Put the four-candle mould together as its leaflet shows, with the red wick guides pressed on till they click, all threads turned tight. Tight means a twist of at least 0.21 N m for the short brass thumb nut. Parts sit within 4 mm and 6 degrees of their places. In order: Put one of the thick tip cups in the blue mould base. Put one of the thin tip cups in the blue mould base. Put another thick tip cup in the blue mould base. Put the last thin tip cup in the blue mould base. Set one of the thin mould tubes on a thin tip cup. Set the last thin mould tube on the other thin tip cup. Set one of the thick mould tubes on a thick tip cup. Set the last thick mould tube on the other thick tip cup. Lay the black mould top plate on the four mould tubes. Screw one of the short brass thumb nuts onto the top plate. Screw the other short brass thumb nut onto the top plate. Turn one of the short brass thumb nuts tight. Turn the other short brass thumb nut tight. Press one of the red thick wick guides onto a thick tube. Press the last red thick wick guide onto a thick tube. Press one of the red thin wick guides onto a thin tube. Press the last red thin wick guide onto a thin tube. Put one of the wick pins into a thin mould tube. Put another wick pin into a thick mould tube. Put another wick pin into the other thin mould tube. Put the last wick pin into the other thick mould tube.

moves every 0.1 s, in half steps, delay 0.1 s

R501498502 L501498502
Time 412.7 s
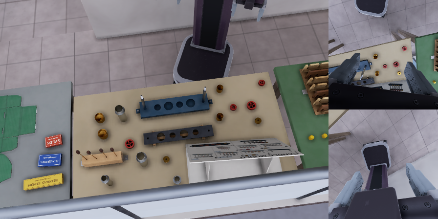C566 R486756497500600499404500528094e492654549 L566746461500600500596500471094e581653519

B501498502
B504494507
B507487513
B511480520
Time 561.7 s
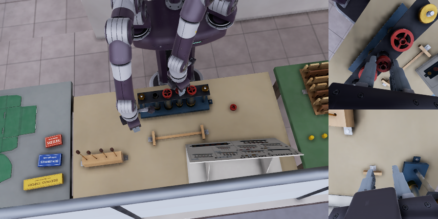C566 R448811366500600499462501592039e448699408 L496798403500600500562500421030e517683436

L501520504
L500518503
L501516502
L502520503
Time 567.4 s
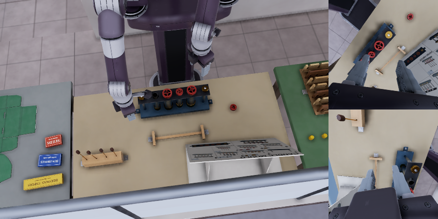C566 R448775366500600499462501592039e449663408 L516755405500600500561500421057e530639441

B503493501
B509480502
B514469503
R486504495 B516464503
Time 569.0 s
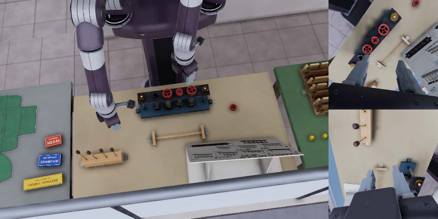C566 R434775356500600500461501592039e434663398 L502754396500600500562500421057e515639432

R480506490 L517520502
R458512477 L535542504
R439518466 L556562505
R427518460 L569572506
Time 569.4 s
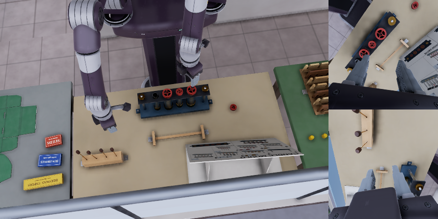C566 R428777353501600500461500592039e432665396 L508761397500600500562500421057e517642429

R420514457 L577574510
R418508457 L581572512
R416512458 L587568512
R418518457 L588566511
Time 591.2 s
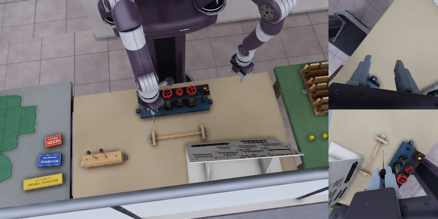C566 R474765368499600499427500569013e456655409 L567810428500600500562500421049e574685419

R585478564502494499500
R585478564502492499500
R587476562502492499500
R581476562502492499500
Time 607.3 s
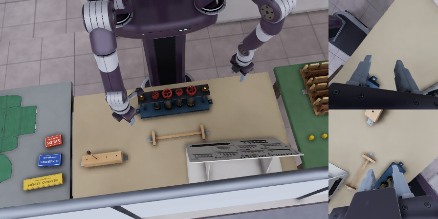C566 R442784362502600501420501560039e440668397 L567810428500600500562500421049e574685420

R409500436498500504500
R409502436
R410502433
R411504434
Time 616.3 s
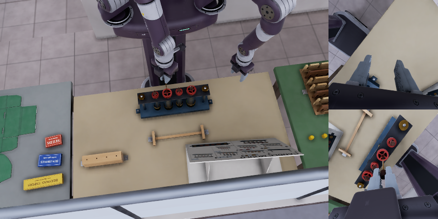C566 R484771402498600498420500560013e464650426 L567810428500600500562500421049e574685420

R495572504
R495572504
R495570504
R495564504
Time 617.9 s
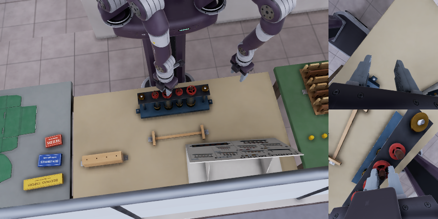C566 R483797402498600498420500560023e473673415 L567810428500600500562500421049e574685420

R497452500499500498527
R486436495
R474428489502500499500
R457436480504502499500
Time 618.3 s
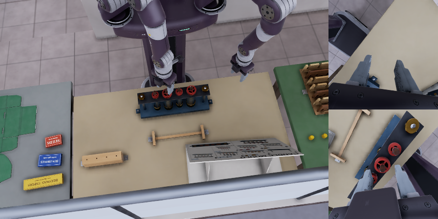C566 R482786401499600497420501560050e470664417 L567810428500600500562500421049e574685420

R443446470504500499500
R438448467504500499500
R439448468e447462500
R450456477e461470504
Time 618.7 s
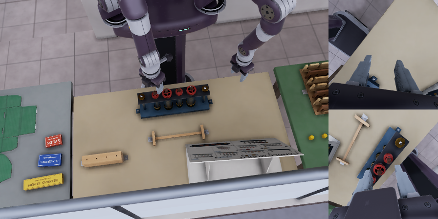C566 R470774395501600500420501560050e459654417 L567810428500600500562500421049e574685420

R468468487e476478508
R484482495e488488504 Le498500501
R494492499
hold
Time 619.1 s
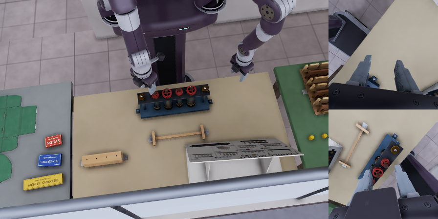C566 R465768392500600500420500560050e453649418 L567810428500600500562500421049e574685419

hold
hold
hold
hold
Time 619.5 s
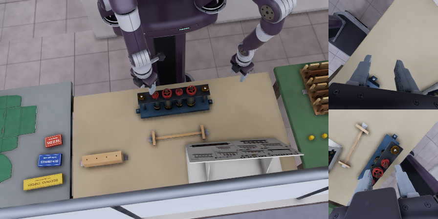C566 R465768392500600500420500560050e453649418 L567810428500600500562500421049e574685419

hold
hold
hold
hold
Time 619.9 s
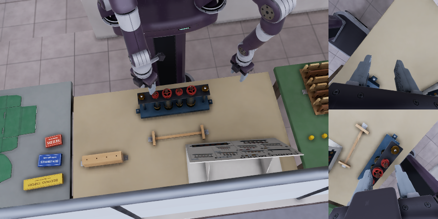C566 R465768392500600500420500560050e453649418 L567810428500600500562500421049e574685419

hold
hold
hold
hold
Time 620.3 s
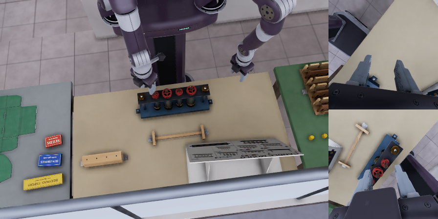C566 R465768392500600500420500560050e453649418 L567810428500600500562500421049e574685419

done
